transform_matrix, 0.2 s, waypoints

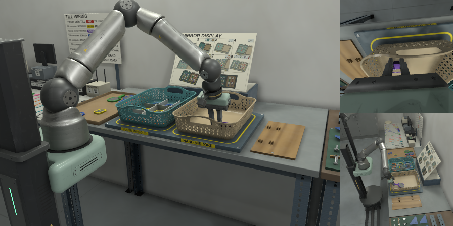R 428 -379 63, 30 0 -95, -1 100 0, 18. Base. Camera -582 -751 479, 82 47 -33, 48 -87 -4
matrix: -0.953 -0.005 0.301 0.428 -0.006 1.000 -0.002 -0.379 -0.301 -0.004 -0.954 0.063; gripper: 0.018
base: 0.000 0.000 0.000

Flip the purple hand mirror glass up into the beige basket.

matrix: -0.994 -0.006 0.113 0.425 -0.006 1.000 -0.001 -0.380 -0.113 -0.002 -0.994 0.047; gripper: 0.012
